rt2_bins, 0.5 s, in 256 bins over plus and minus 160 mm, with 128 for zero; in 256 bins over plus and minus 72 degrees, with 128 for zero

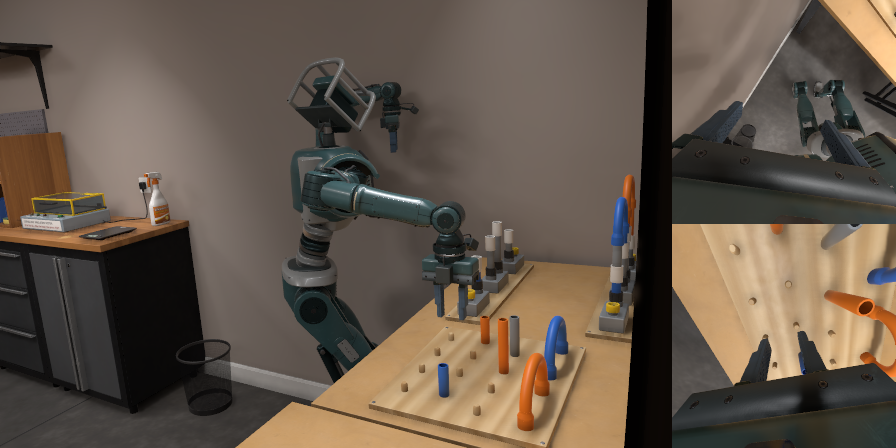R 187 -684 130, 0 -1 -100, 78 -63 0, 38. L 302 269 412, 0 -1 -100, -27 -96 1, 110. Base. Camera -176 -1790 585, 11 97 -21, 99 -13 -8

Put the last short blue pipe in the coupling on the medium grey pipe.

0 90 60 111 128 129 128 166 128 128 128 128 128 128 0 128 128 128
